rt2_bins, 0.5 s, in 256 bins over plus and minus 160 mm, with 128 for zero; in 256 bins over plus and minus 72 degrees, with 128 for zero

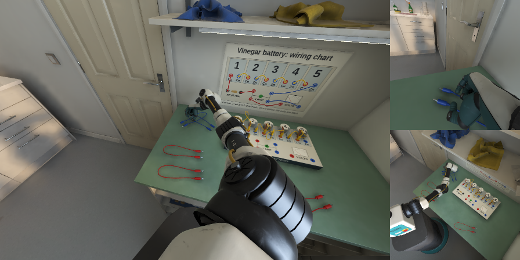R 511 -570 894, 10 48 -87, 98 -20 0, 11, tips 17 28 106, 17 66 108, 6 43 74, -10 40 66, -21 39 60. Base. Head -50 45. Camera 53 -69 1483, 44 -54 -72, -77 -64 1

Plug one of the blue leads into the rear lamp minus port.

0 126 152 106 128 128 134 225 128 128 128 128 128 128 128 128 128 128 128 128 128 128 128 128 128 128 128 128
